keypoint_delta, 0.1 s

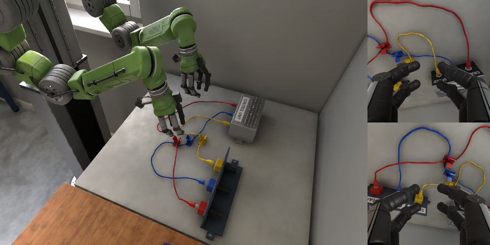R -17 607 543, 31 95 -5, 7 4 100, 28, tips 18 -22 147, 18 22 147, -18 22 147, -18 -22 147. L 63 608 734, 25 95 -19, 67 -3 74, 28, tips 19 22 147, 18 -22 147, -18 -22 147, -18 22 146. Base. Camera 773, 1 73 68, 100 -1 0

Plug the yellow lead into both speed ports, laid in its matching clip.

done
